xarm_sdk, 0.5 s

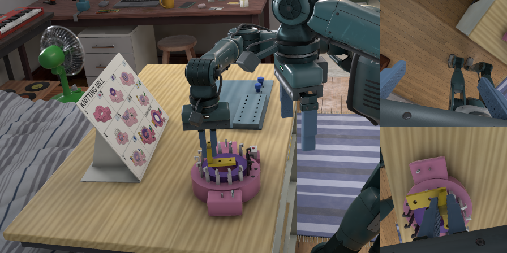R 505 -11 161, 0 -1 -100, 99 -13 0, 12. L 387 331 387, 0 0 -100, 0 -100 0, 110. Base. Camera 608 1077 800, -5 -89 -46, -99 11 -10
right.set_servo_cartesian([505.1, -11.1, 161.3, 179.9, 0.4, 82.3])
right.set_gripper_position(90)
left.set_servo_cartesian([387.3, 331.1, 387.3, -180.0, 0.0, 0.0])
left.set_gripper_position(850)
base.move(0.0, 0.0, 0.0)

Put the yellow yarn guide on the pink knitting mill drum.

right.set_servo_cartesian([510.1, 22.5, 111.3, 180.0, 0.0, 78.6])
right.set_gripper_position(2)
left.set_servo_cartesian([387.2, 331.1, 387.6, -180.0, 0.0, 0.0])
base.move(-0.1, 0.0, 0.0)
